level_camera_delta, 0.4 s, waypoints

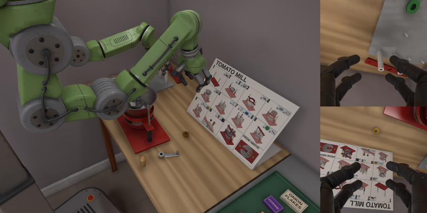R 126 492 706, 21 95 22, -72 0 69, 43, tips 19 -29 146, 18 30 146, -18 30 146, -18 -30 146. L 0 646 1060, 28 91 30, -73 -1 69, 51, tips 19 35 147, 18 -32 147, -18 -30 147, -18 30 147. Base. Camera 794, 0 65 76, 100 0 0

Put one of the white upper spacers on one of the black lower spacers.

R500500500500499500500t500499500i500500500m500500500r500499500 L517525553508500492492t500496500i500503500m500500500r500500500 B500500500
